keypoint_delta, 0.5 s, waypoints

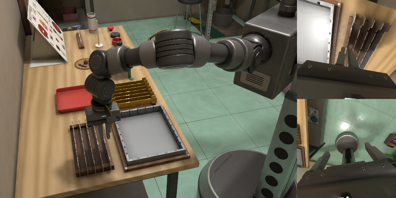R 339 493 1451, 0 100 0, 68 0 73, 110. L -151 749 829, 0 100 0, -96 0 -28, 11. Camera 826, 0 58 81, 100 0 0

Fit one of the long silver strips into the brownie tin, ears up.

R500500500499500501500500500 L499549499
